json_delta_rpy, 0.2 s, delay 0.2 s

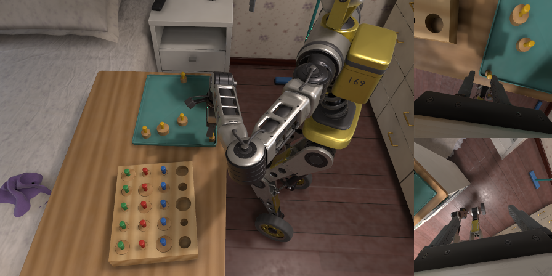R 379 -270 250, 0 0 -100, 0 -100 0, 110. L 306 302 105, 14 8 -99, 46 -89 -1, 36. Base. Camera 13 878 923, 28 -53 -80, -89 -46 -1

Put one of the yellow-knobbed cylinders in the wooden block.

{"left": {"position": {"x": -0.3, "y": -1.6, "z": -4.9}, "rotation": {"roll": -0.2, "pitch": 0.2, "yaw": -0.3}}}
